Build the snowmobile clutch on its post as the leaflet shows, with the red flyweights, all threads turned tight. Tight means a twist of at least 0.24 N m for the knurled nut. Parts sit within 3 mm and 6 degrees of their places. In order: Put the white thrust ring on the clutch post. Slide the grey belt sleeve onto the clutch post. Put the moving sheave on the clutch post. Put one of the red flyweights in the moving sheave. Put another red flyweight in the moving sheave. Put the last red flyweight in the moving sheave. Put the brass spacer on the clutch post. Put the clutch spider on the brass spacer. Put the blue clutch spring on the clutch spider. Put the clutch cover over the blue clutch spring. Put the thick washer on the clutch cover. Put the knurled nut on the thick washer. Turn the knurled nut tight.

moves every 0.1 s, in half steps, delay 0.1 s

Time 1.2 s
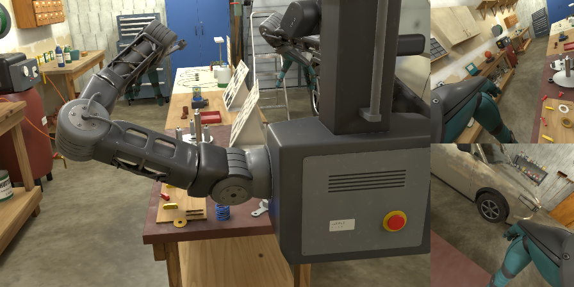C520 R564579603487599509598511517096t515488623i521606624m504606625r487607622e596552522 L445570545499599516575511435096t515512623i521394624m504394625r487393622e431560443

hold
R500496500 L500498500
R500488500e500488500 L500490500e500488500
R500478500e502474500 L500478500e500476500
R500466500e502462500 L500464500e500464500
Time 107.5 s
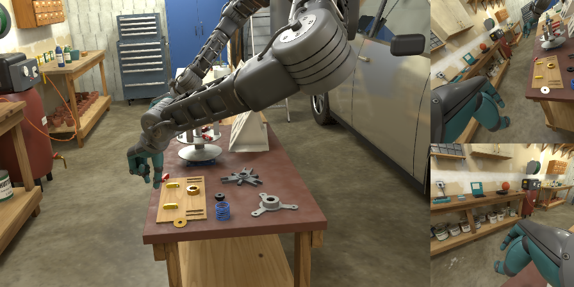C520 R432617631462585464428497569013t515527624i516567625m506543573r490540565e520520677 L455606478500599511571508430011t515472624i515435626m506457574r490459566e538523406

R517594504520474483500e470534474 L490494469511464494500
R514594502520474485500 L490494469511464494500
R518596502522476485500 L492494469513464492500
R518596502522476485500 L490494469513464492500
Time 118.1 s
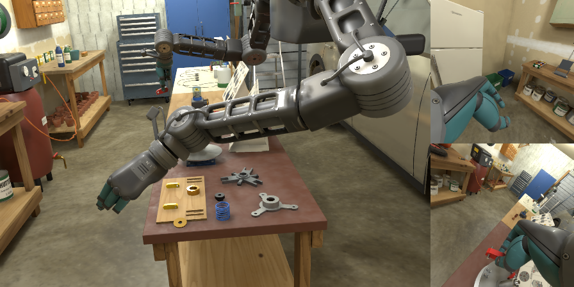C520 R442588668500600498482502598001t516535624i516556626m507545563r490543556e534553659 L441596435441574531546500589011t515472624i515435626m506457574r490459566e562535410

R550516542502518498500e535512493
R541512533502514498500e529508494
R531510524502510498500e522506495
R520506515500508500500
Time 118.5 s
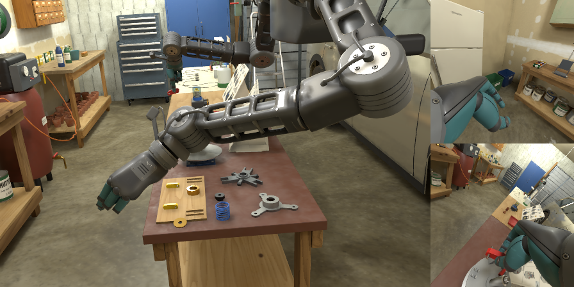C520 R451592676501600499494501600001t516535624i516556626m507545563r490543556e542556657 L441596435441574531546500589011t515472624i515435626m506457574r490459566e562535410

R509502507500504500500
hold
hold
R500532500
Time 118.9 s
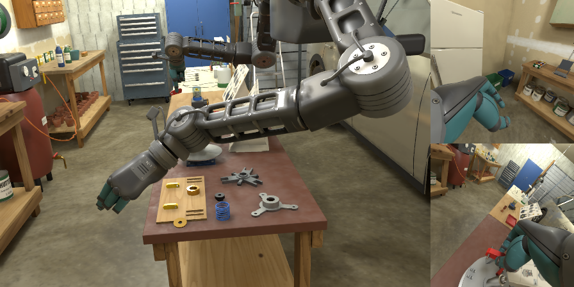C520 R453592677501600499497501600001t516535624i516556626m507545563r490543556e544556656 L441596435441574531546500589011t515472624i515435626m506457574r490459566e562535410

R500564500
R502594498
R500602500
R500608500500500500500e499516478
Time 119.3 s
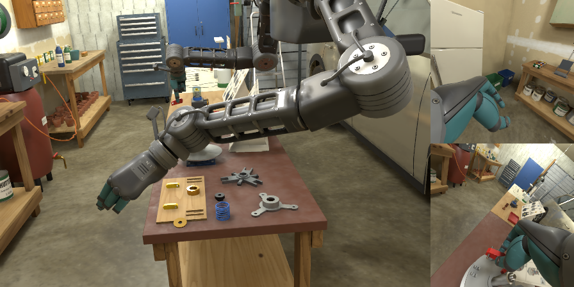C520 R453606677502600499497501600001t516535624i516556626m507545563r490543556e545558654 L441596435441574531546500589011t515472624i515435626m506457574r490459566e562535410

R500604500e493514481
R500584502
R500560500
R500530500
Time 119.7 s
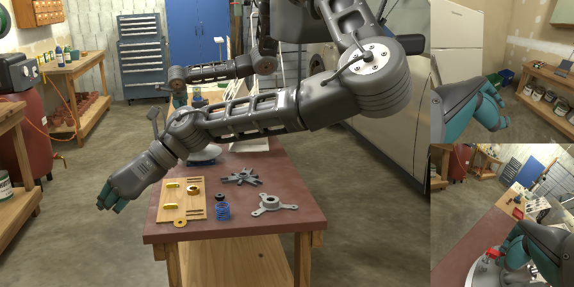C520 R453626677502600499497501600001t516535624i516556626m507545563r490543556e544562649 L441596435441574531546500589011t515472624i515435626m506457574r490459566e562535410

hold
R500500502
hold
hold
hold
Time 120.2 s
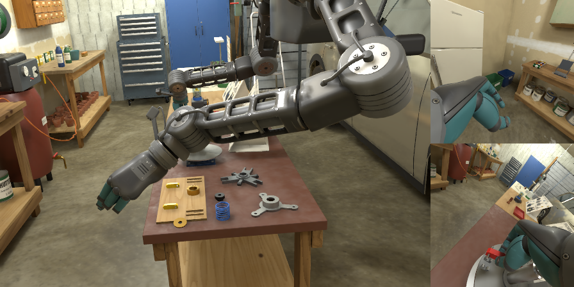C520 R453628677502600499497501600001t516535624i516556626m507545563r490543556e543562648 L441596435441574531546500589011t515472624i515435626m506457574r490459566e562535410

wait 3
R510514499502496500500
R518530498504494499500
R524536495506492499500
R518528496506494501500
R512516498
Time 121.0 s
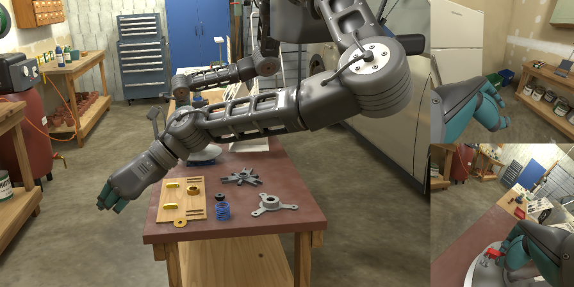C520 R456633677502600501493499600001t516535624i516556626m507545563r490543556e546563648 L441596435441574531546500589011t515472624i515435626m506457574r490459566e562535410

hold
hold
R498500500
hold
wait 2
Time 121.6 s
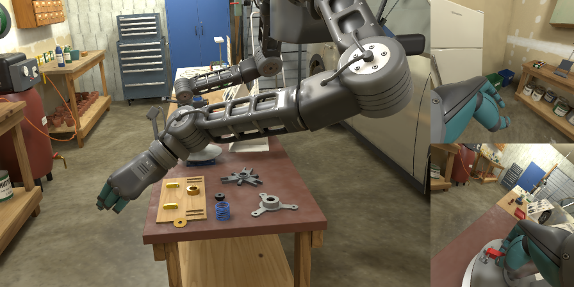C520 R457635677501600503492497600001t516535624i516556626m507545563r490543556e547563647 L441596435441574531546500589011t515472624i515435626m506457574r490459566e562535410

R500502500500498500500
R500506502500496498500
R500508502t501515495
hold
R500504500
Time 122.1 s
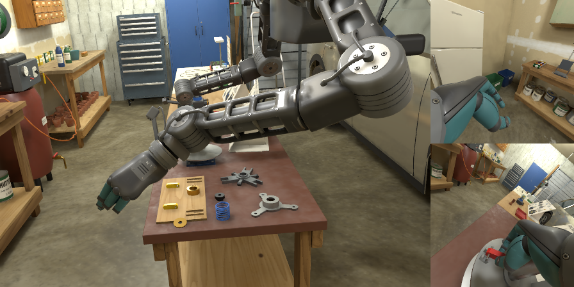C520 R457636677502600503490497599001t515535624i516556626m507545563r490543556e547563647 L441596435441574531546500589011t515472624i515435626m506457574r490459566e562535410

R500506500
R500508500
R500508500
R500510500
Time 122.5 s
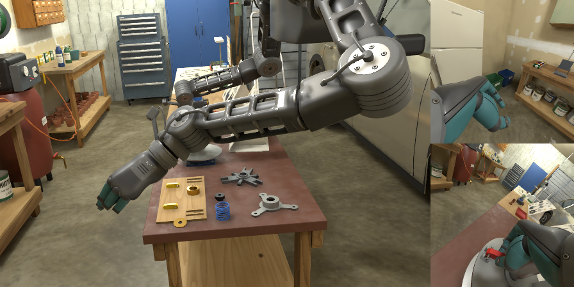C520 R458638677502600503490497599001t515535624i516556626m507545563r490543556e547563647 L441596435441574531546500589011t515472624i515435626m506457574r490459566e562535410

R500512500
R500516500
R502518502
R502514502
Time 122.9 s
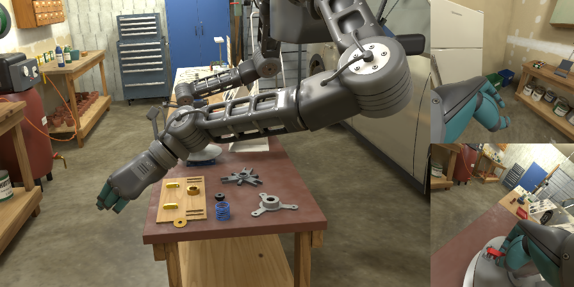C520 R458641677502600503490497599001t515535624i516556626m507545563r490543556e546564646 L441596435441574531546500589011t515472624i515435626m506457574r490459566e562535410

R502510500
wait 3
Rt501507498i501492497
R502502500t499500500i500499500
Rt500498500i500502500
Rt500496500i499504500
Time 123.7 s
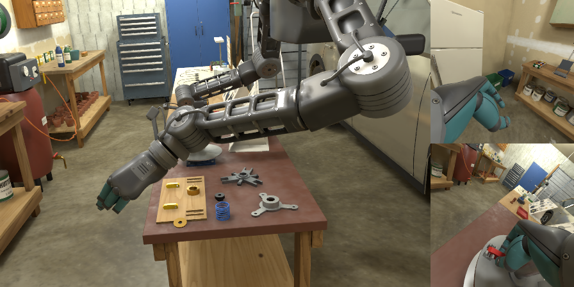C520 R458642677502600503490497599002t515534624i516557626m507545563r490543556e546564646 L441596435441574531546500589011t515472624i515435626m506457574r490459566e562535410

R500500500t500490500i499512499m500500502r500499502
Rt500479500i499524499m500499505r500499505
Rt500479500i500524500m500499504r500498506
R500494500t500486500i500515500m500499507r500498506
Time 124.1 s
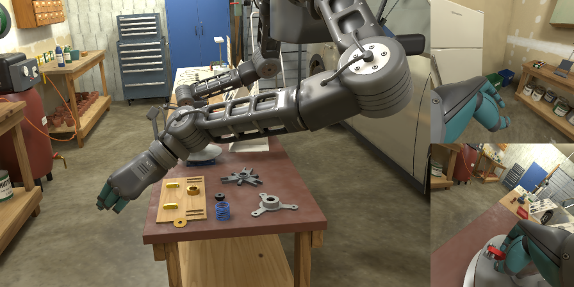C520 R458642677502600503490497599020t515522625i515570625m507544565r490542558e546564646 L441596435441574531546500589011t515472624i515435626m506457574r490459566e562535410

R500476500i500505500m500500506r500499505e508492513
R500452500t500499500m500500505e515486520
R500426500
R497416492498498502500r500500501
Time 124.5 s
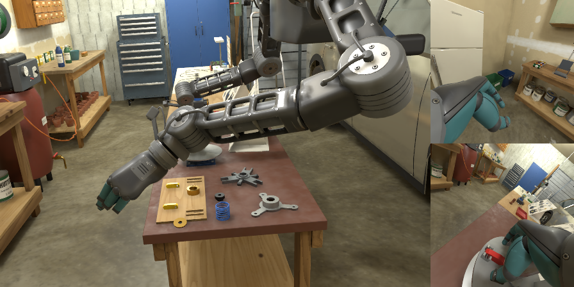C520 R458637677502600503490497599041t515508625i515585626m507543573r490540565e547563648 L441596435441574531546500589011t515472624i515435626m506457574r490459566e562535410

R485436462497490508500
R474468427494480515500
R469500401492474519500e518508485
R470518395493472521500m500500501e518510481
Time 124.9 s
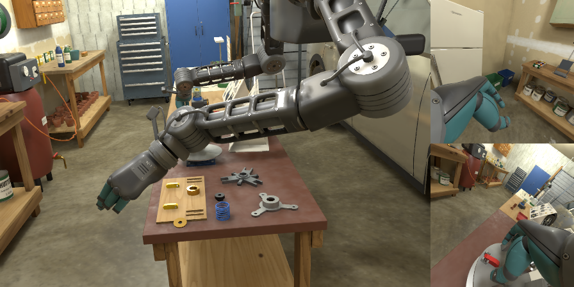C520 R455625670496600501483498599040t515509625i515585626m507543574r490540566e551562649 L441596435441574531546500589011t515472624i515435626m506457574r490459566e562535410

R482528393491470523500e528510480
R500532391489470524500e540506481
R524534396487470522500e557498486
R543534401487470522500e567492489
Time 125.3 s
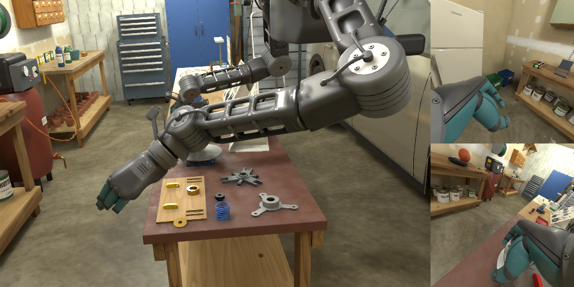C520 R450629648481598493464500593040t515509625i515585626m507543575r490540566e557563645 L441596435441574531546500589011t515472624i515435626m506457574r490459566e562535410

R558536405485472520500e573488490
R562536407485472520500e569486489
R562536409485472520500e564486483
R562536409484472518500
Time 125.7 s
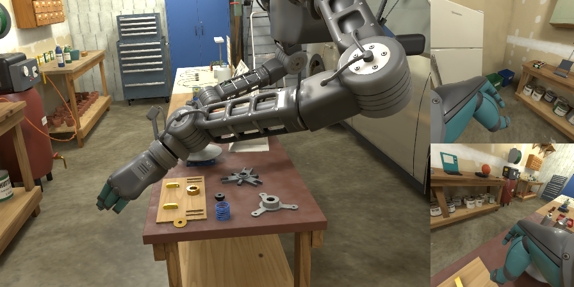C520 R460636627470593479445501584040t515509625i515585626m507543575r490540566e571561643 L441596435441574531546500589011t515472624i515435626m506457574r490459566e562535410

R562536409484472518500
R559542413486472518500
R548564433488478516500
R530584456491486509500e510524426
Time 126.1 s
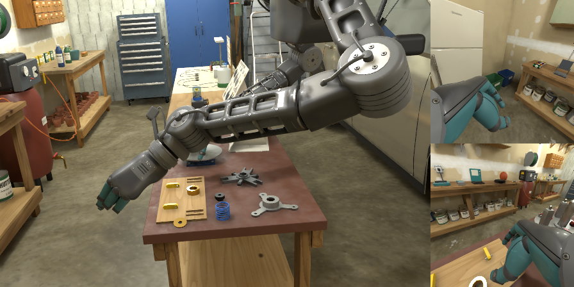C520 R472643608464586463430501571040t515509625i515585626m507543575r490540566e582560636 L441596435441574531546500589011t515472624i515435626m506457574r490459566e562535410

R513580476e493528430
R503562492498498502500e486524443
R500534500e492514467
Re496504488
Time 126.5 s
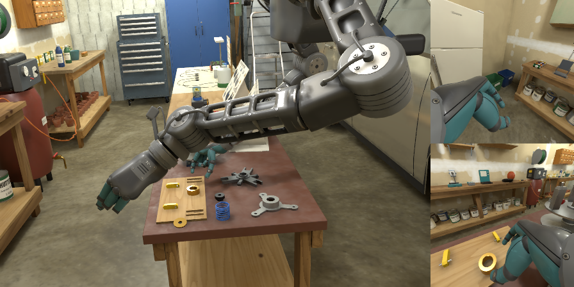C520 R476659602463582458425500566040t515509625i515585626m507543575r490540566e583565622 L441596435441574531546500589011t515472624i515435626m506457574r490459566e562535410

R500500502
hold
hold
hold
hold
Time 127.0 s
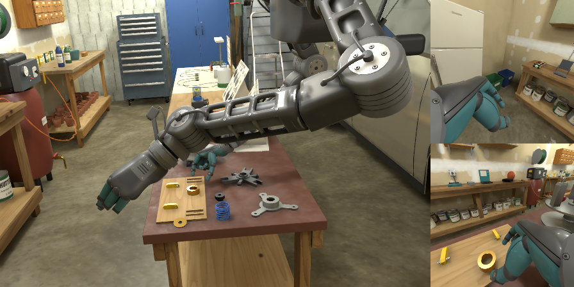C520 R476660602462582458425500566040t515509625i515585626m507543575r490540566e582565620 L441596435441574531546500589011t515472624i515435626m506457574r490459566e562535410

R486514488
R472530473502500498500
R465538464
R472538469e460522461
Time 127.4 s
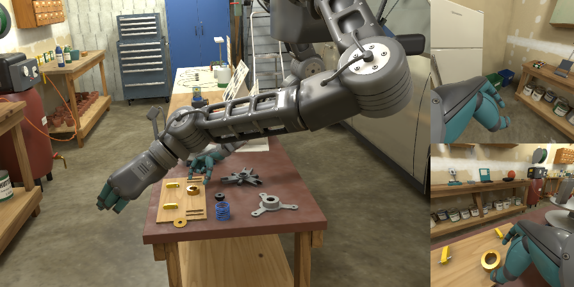C520 R472664598463583458425500566040t515509625i515585626m507543575r490540566e579567617 L441596435441574531546500589011t515472624i515435626m506457574r490459566e562535410

R483532480e469516468
R491526491e479510477
R497514496
hold
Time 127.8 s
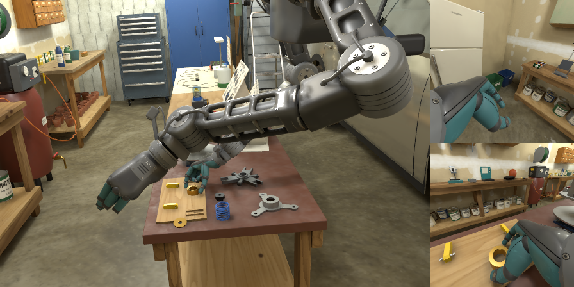C520 R469670595463583458425500566040t515509625i515585626m507543575r490540566e572571610 L441596435441574531546500589011t515472624i515435626m506457574r490459566e562535410

R500500500
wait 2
Rt500504500i500496500
Re499500506
Rt500504500i500496500
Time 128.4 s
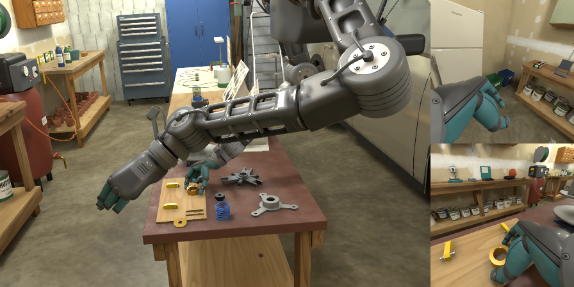C520 R469670595463583458425500567037t515511625i515583626m507543575r490540566e572571609 L441596435441574531546500589011t515472624i515435626m506457574r490459566e562535410

Rt500503500i500495500
Rt500503500i500495500
Rt500503500i500495500
Rt500504500i500495500
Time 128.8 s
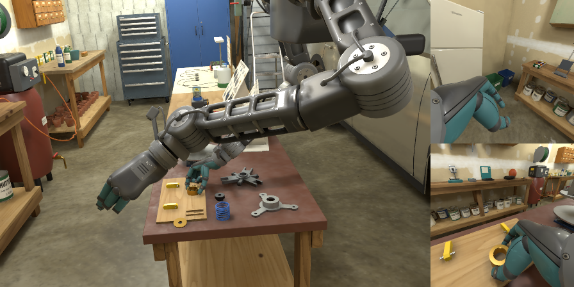C520 R469670595463583458425500566030t515515625i515577626m507543575r490540566e572571610 L441596435441574531546500589011t515472624i515435626m506457574r490459566e562535410

Rt500504500i500494500
Rt500501500i500498500
Rt501508498i501491498m500500498r500500499
Rt501517497i502483496m500500497r500500497
Rt502522495i503478494m500500497
Ri503480495m500500497r500500497
Rt502523495i503478494m500500497r500500497
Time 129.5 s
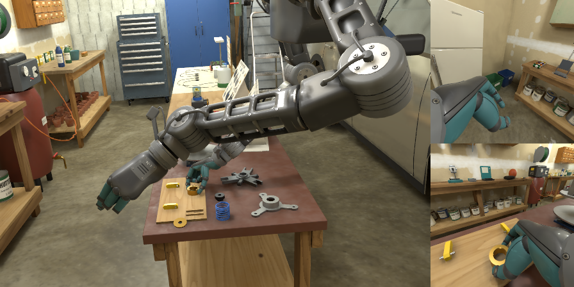C520 R469671595463583458425500566026t515517624i515573625m507543571r490540563e572571609 L441596435441574531546500589011t515472624i515435626m506457574r490459566e562535410

R498488502500500502500m500500497r500500497
R499470504500502502500m500500497r500500497
R504458518500510500500e521486550
R509454537500522498500m500500497r500501497e524482557
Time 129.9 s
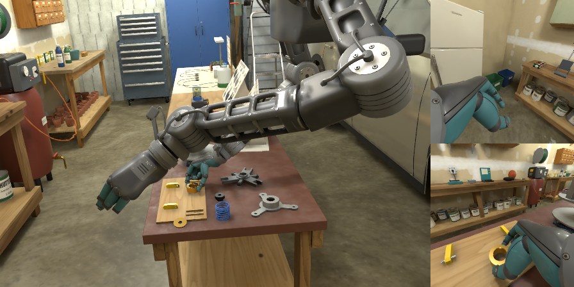C520 R469667595462583459426500567026t515518624i515573625m507543567r490540559e573571611 L441596435441574531546500589011t515472624i515435626m506457574r490459566e562535410

R511454553498534498500e523482551
R512452559498538500500m500500497e524482541
R512452561500540500500m500501498r500501499e522482531
R510450559500540500500e524484515
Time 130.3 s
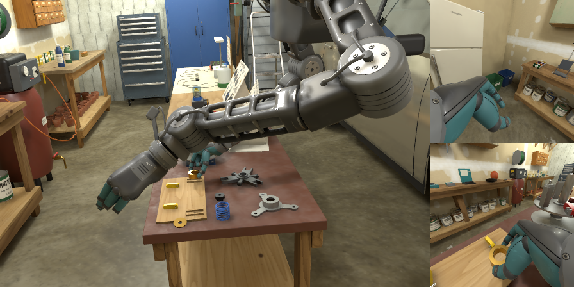C520 R471657606454583468444501583026t515518624i515573625m507544564r490541557e578567622 L441596435441574531546500589011t515472624i515435626m506457574r490459566e562535410

R510452559498540500500
R510452559498540500500m500501499r500501499e523490493
R510452561500540498500e513490510
R508450561500540498500e510492511
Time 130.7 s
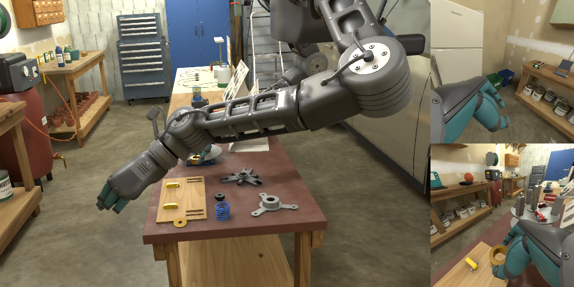C520 R474647619447583481469502595027t515518624i515573625m507545563r490542556e583564623 L441596435441574531546500589011t515472624i515435626m506457574r490459566e562535410

R508450561500538500500e510494499
R510452559498540500500e509498491
R510452559498540500500e501498508
R508452559500540500500e495500511
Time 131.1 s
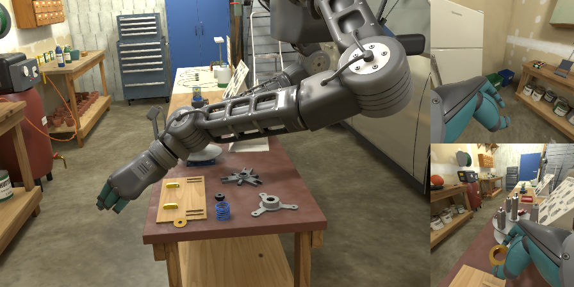C520 R476637632445583496497504600027t515518624i515573625m507545562r490543555e585562624 L441596435441574531546500589011t515472624i515435626m506457574r490459566e562535410

R508452561500540500500e496502497
R508452559500540500500e493506491
R508450559498540500500e488506500
R508450561498540500500e483506510
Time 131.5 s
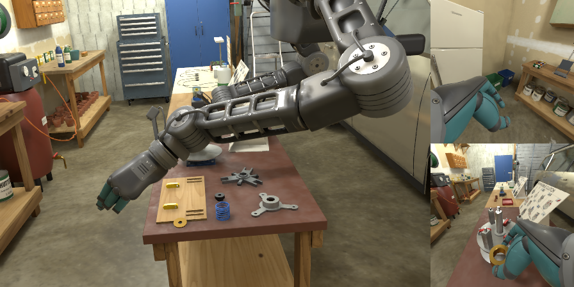C520 R478628645446583511525504597027t515518624i515573625m507545562r490543555e585563624 L441596435441574531546500589011t515472624i515435626m506457574r490459566e562535410

R508450561500540500500e478510505
R506452560500540500500e475514495
R506452560498540500500
R506452560498538500500e467516496
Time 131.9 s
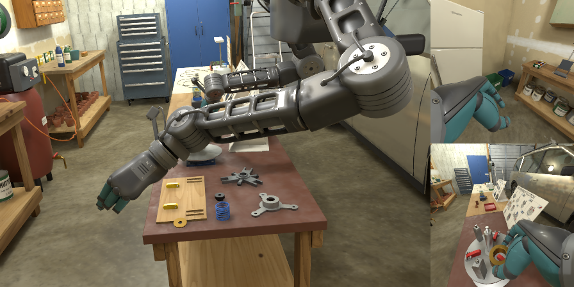C520 R480618658450583525552505586027t515518624i515573625m507545562r490543555e581565625 L441596435441574531546500589011t515472624i515435626m506457574r490459566e562535410

R507456554500534500500e467512508
R506466544500528500500e471510512
R504478528500518500500e478506505
Rt503522496
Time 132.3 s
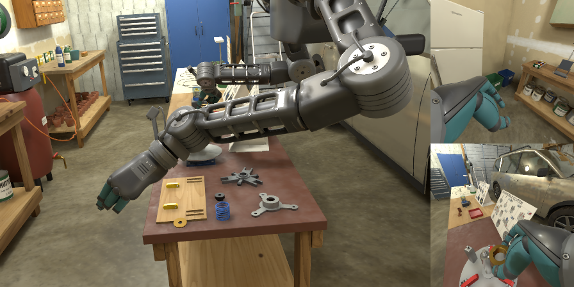C520 R481610668457583534569507572027t515518624i515573625m507545562r490543555e575567626 L441596435441574531546500589011t515472624i515435626m506457574r490459566e562535410

hold
R500500500
hold
hold
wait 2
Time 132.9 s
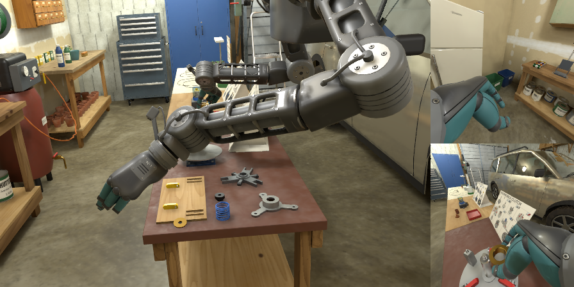C520 R482609669457583535570506571027t515518624i515573625m507545562r490543555e574567626 L441596435441574531546500589011t515472624i515435626m506457574r490459566e562535410

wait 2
R484498516500500498500
R468496535501500496500
R457498544501500496500
R463506537
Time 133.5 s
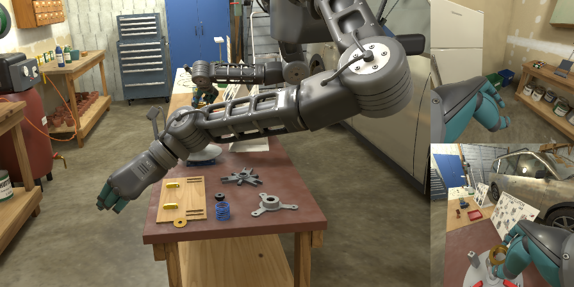C520 R477609674459584536570504571027t515518624i515573625m507545562r490543555e570568627 L441596435441574531546500589011t515472624i515435626m506457574r490459566e562535410

R477522521500500498500
R491530509
R500532502e496500503
R502526500
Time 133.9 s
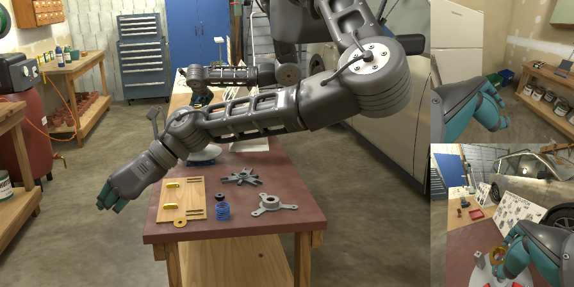C520 R473614678460585535571504571027t515518624i515573625m507545562r490543555e564570629 L441596435441574531546500589011t515472624i515435626m506457574r490459566e562535410

R500520500
R500520500
R500524500
R500532498
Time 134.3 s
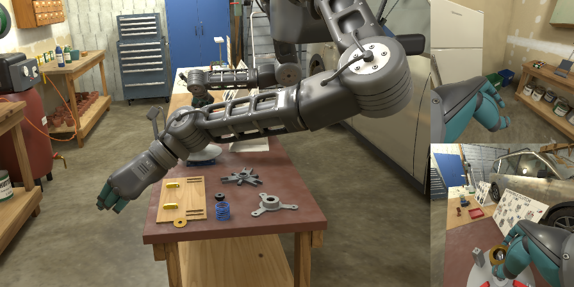C520 R473619678460584536570504571027t515518624i515573625m507545562r490543555e564570629 L441596435441574531546500589011t515472624i515435626m506457574r490459566e562535410

R500544498
R500556500e489504495
R500564498e488504498
R500562500e485504496
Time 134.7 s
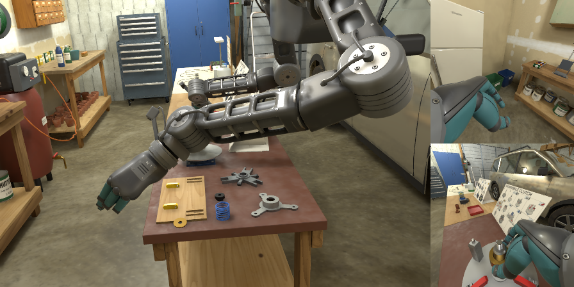C520 R474629678460585536571503571027t515518624i515573625m507545562r490543555e562570627 L441596435441574531546500589011t515472624i515435626m506457574r490459566e562535410

R500552500e485504494
R500540498e487504496
R500528498
R500518500
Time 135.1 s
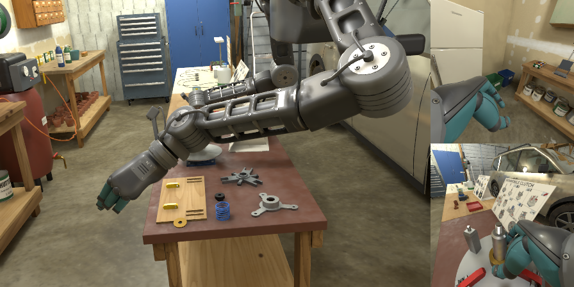C520 R474639678460585536571503571027t515518624i515573625m507545562r490543555e560571627 L441596435441574531546500589011t515472624i515435626m506457574r490459566e562535410

R500508500
R500502500
hold
hold
hold
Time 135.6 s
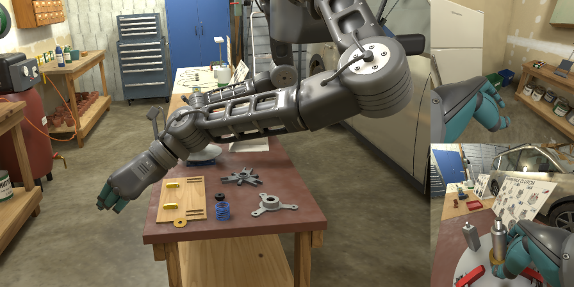C520 R474641678460585535570504571027t515518624i515573625m507545562r490543555e559571626 L441596435441574531546500589011t515472624i515435626m506457574r490459566e562535410

Rt501511498i501489498
Rt500501500i500499500
R498498500t500498500i500502500
Rt500496500i500504500
R500498500t500491500i500510500m500499503r500499503
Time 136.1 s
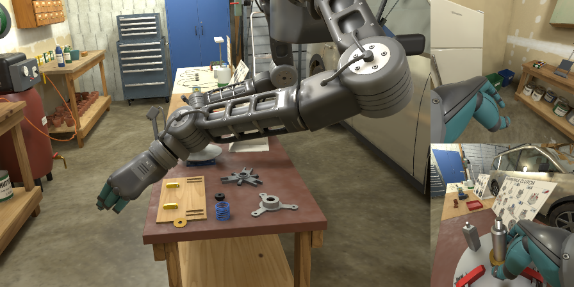C520 R473641678460585535570504571030t515516625i515576625m507545562r490543555e559571626 L441596435441574531546500589011t515472624i515435626m506457574r490459566e562535410

Rt500485500i500518500m500499506r500499505
Rt500488500i500513500r500499505
R500496500t500494500m500500506r500499506
R500476500m500500505r500499505
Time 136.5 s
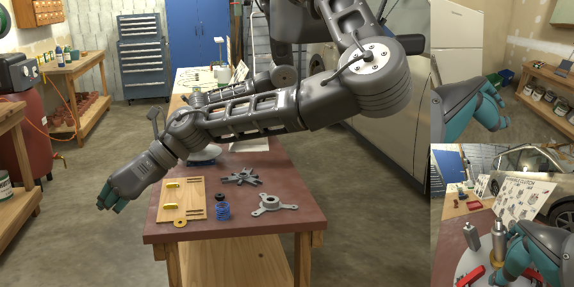C520 R473640678460584535570504571052t515502625i515592626m507544568r490541561e559571626 L441596435441574531546500589011t515472624i515435626m506457574r490459566e562535410

R500452500m500499505r500499504
R500428500
R500410500e518492514
R500398500e519490518
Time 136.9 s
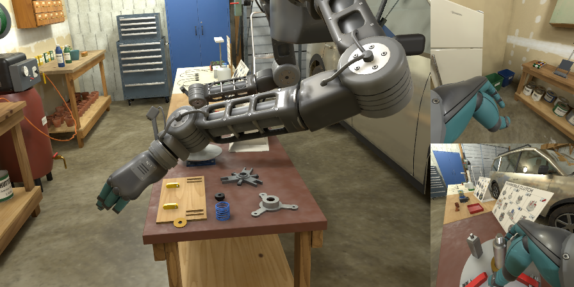C520 R474629677460585535570504571052t515501625i515592625m507543574r490540566e561571627 L441596435441574531546500589011t515472624i515435626m506457574r490459566e562535410

R502394498500498500500e519490518
R513412488500486498500e537484517
R524442481502474498500e559476520
R531486474502464498500
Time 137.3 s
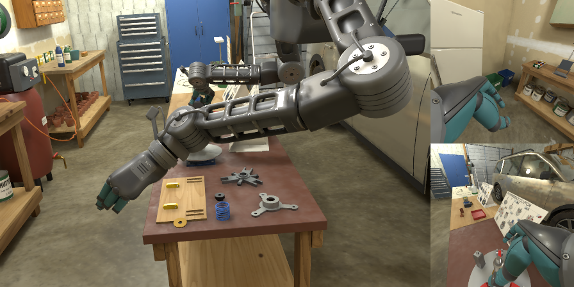C520 R475610676458585533566503575052t515501625i515592625m507543574r490540566e567568630 L441596435441574531546500589011t515472624i515435626m506457574r490459566e562535410

R532518471500462498500
R534536471500460498500
R534540471500460498500
R534540471500460498500e561450522
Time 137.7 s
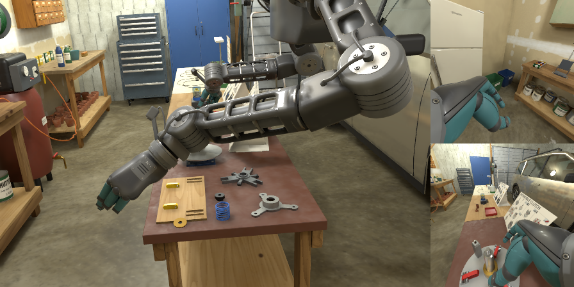C520 R481613670452585521543502590052t515501625i515592625m507543574r490540566e582561633 L441596435441574531546500589011t515472624i515435626m506457574r490459566e562535410

R534538471500462498500e554448525
R534538471500462498500e548448526
R533536473500464498500
R520524483498476500500
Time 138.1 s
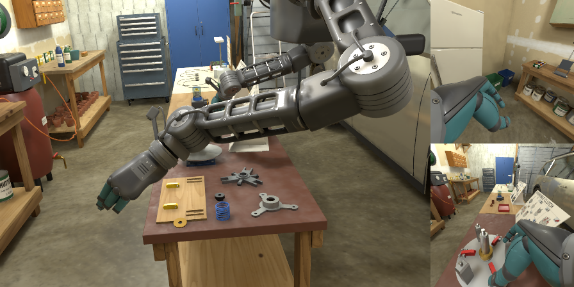C520 R488621663450586508517501598052t515501625i515592625m507543574r490540566e593551637 L441596435441574531546500589011t515472624i515435626m506457574r490459566e562535410

R507510495498490500500
hold
R500500500
R504502497500498500500
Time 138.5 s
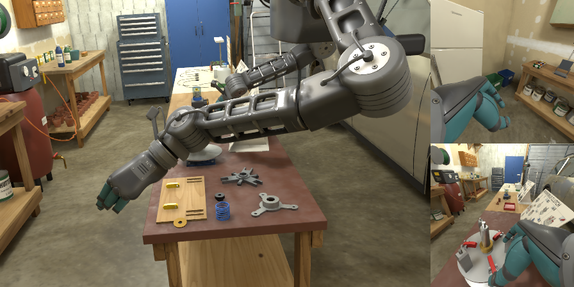C520 R490623662449586503510502600052t515501625i515592625m507543574r490540566e596548639 L441596435441574531546500589011t515472624i515435626m506457574r490459566e562535410

R513514488500484500500
R525530478500470498500
R533538473502462498500e519464524
R532538471502460498500
